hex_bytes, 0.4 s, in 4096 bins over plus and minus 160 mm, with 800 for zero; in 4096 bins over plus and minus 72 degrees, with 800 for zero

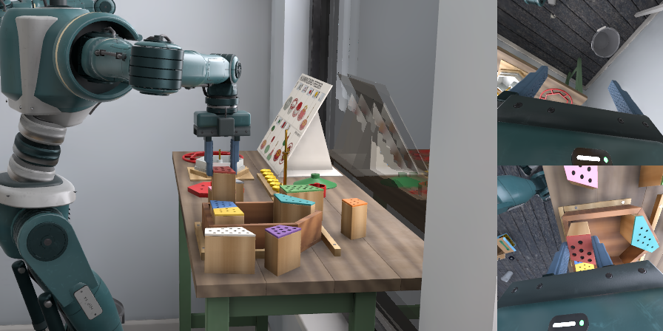R -52 322 1541, 0 100 -1, 97 0 25, 40. L -427 200 2281, 0 100 0, -50 0 87, 110. Base. Camera 1305, 0 20 98, 100 -1 0

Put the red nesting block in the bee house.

80C7D4A1A8118027FFC6A800800800800800800000800800800
